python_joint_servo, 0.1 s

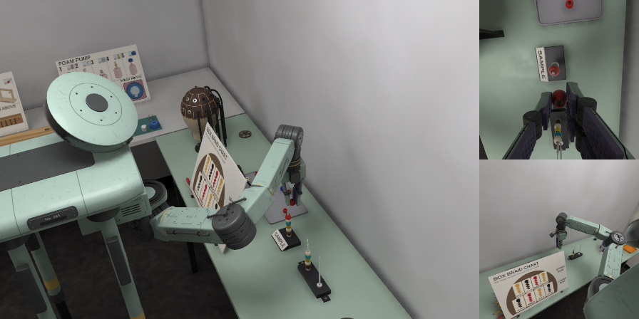R joints 63 109 -75 103 -68 99 -39, 684 -60 978, 0 0 -100, 99 -12 0, 17. Torso joints 609. Base. Camera 117 -1300 2096, 25 78 -57, 93 -36 -9
arm.servo_j([1.100, 1.899, -1.311, 1.803, -1.183, 1.732, -0.672])
arm.gripper.move(0.017)
torso.move(0.609)
base.move(0.000, 0.000, 0.000)

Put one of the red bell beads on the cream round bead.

arm.servo_j([1.205, 1.869, -1.300, 1.795, -1.211, 1.757, -0.800])
arm.gripper.move(0.000)
